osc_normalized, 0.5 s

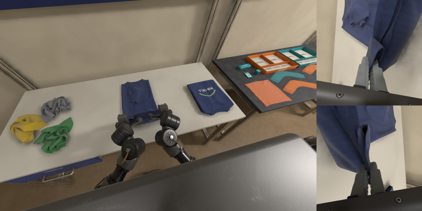R 508 -131 993, 76 1 -64, 64 1 76, 6. L 499 88 992, 77 1 -64, -64 -1 -77, 5. Base. Head -14 54. Camera 118 -18 1604, 57 -14 -81, -25 -97 0

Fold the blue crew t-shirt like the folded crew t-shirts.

[0.000, 0.000, 0.000, 0.000, 0.000, 0.000, 0.90, 0.000, 0.000, 0.000, 0.000, 0.000, 0.000, 1.00, 0.504, 0.000, 0.000, 0.000, 0.000]
